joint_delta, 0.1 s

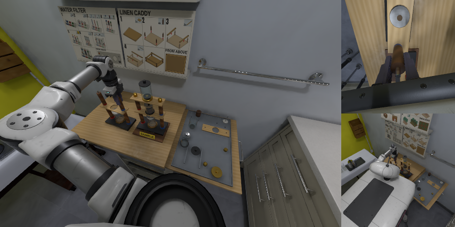R joints -73 105 96 76 74 88 -90, 740 344 228, 0 1 -100, 100 -4 0, 24. Torso joints 681. Base. Head 4 47. Camera 249 5 672, 68 5 -73, 7 -100 0

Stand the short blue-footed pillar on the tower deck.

R498484483502518510786495 B500500500 E500500
